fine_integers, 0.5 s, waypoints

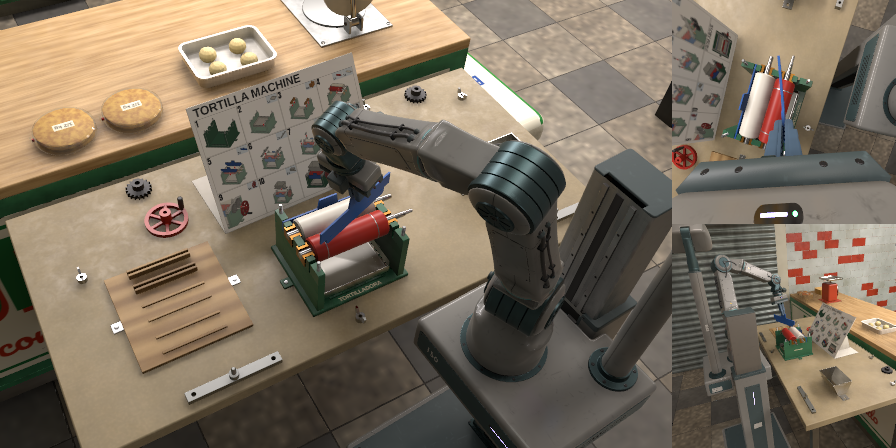R 186 -336 1110, -29 -10 -95, -31 95 0, 3. Base. Camera 746 394 2103, -37 -53 -76, -84 54 4
18564,-33561,111029,4472,-27924,781,280,0,0,0

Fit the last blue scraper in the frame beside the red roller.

18328,-33246,104129,-796,-28207,2,0,1,-1,-4
